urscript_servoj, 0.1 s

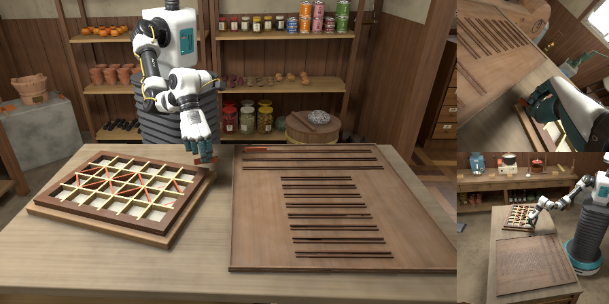R joints 47 29 77 10 -86 27, 607 -491 74, 6 5 -100, 80 -60 1, 0, tips 15 39 124, 21 55 125, 5 53 123, -9 38 59, -21 38 54. Torso joints 305. Base. Camera 1136 -1057 531, -54 68 -50, 79 61 -3
servoj([0.8211, 0.5025, 1.3371, 0.1683, -1.4976, 0.4791])
rq_move(255)
set_thumb([0.015, 0.039, 0.124])
set_index([0.021, 0.055, 0.125])
set_middle([0.005, 0.053, 0.123])
set_ring([-0.009, 0.038, 0.059])
set_little([-0.021, 0.038, 0.054])
set_torso([0.305])
set_base([0.000, 0.000, 0.0000])

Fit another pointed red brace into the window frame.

servoj([0.7591, 0.6796, 1.3379, 0.4256, -1.4124, 0.3797])
set_thumb([0.014, 0.052, 0.119])
set_index([0.021, 0.049, 0.123])
set_middle([0.004, 0.048, 0.121])
set_ring([-0.010, 0.038, 0.059])
set_little([-0.020, 0.038, 0.055])
set_base([0.000, 0.000, -0.0001])
